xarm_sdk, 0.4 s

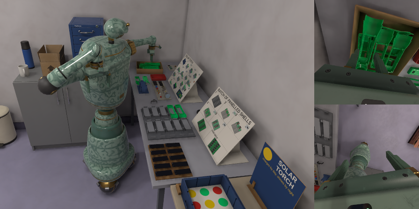R 237 -364 317, 1 1 -100, -43 -90 -1, 110. L 27 773 91, -3 4 -100, 49 -87 -5, 43. Base. Camera 965 -1279 895, -33 80 -51, 91 41 6
right.set_servo_cartesian([237.1, -363.7, 317.0, -179.3, -0.6, -25.5])
right.set_gripper_position(850)
left.set_servo_cartesian([26.7, 772.5, 91.1, -177.0, 0.2, 29.4])
left.set_gripper_position(331)
base.move(0.0, 0.0, 0.0)

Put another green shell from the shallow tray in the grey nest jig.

right.set_servo_cartesian([237.5, -363.5, 317.0, -179.3, -0.6, -25.5])
left.set_servo_cartesian([41.1, 782.5, 65.4, -176.3, 0.0, 29.3])
left.set_gripper_position(399)
